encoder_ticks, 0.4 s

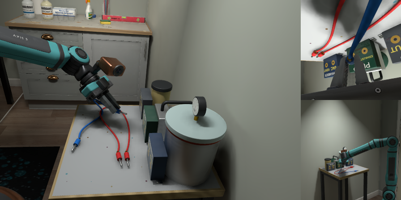R joints -51 -6 120 -57 60 97, 545 336 85, 73 -24 -64, 31 95 -1, 14. Camera 700 -333 517, -4 87 -49, 99 9 9
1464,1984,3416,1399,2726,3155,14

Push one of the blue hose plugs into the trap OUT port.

1477,1986,3439,1374,2530,3038,0
